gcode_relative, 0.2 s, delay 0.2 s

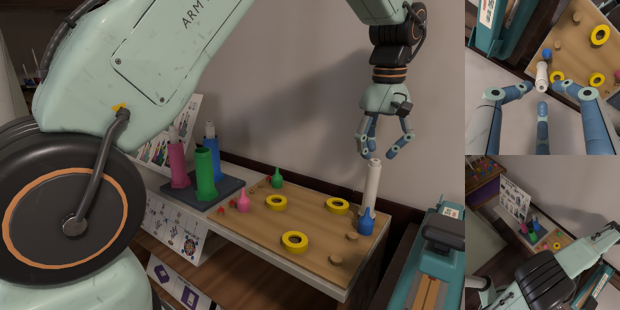R 564 19 195, 0 0 -100, -30 95 0, 38, tips 0 -27 147, 24 13 147, -23 13 146. Base. Camera -22 -268 448, 52 75 -40, 81 -59 -5

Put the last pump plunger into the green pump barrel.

G91 G1 X0.3 Y0.0 Z-11.3 A0.0 B0.0 C0.0 S38.1
